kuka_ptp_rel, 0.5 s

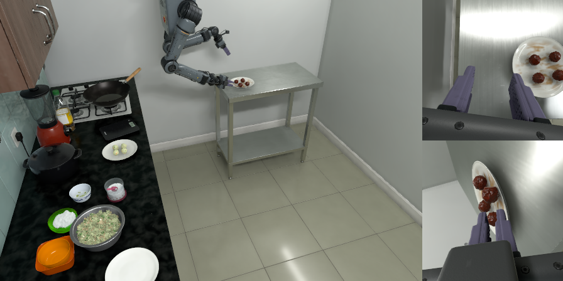R joints -32 -6 -12 93 -6 1 74, 360 -53 59, 86 30 -42, -40 -14 -91, 13. L joints -20 -9 -5 127 15 -74 153, 418 198 211, 54 -9 -84, -16 -99 0, 49. Torso joints 656. Base. Camera -372 -2094 1088, 21 78 -58, 96 -28 -3

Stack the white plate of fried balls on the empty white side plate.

R: PTP_REL {A1 -0.52, A2 0.15, A3 -1.49, A4 -0.76, A5 -0.56, A6 0.62, A7 -1.29}
R: GRIP(13.6)
L: PTP_REL {A1 0.78, A2 -1.96, A3 4.86, A4 1.84, A5 -6.33, A6 -2.82, A7 2.26}
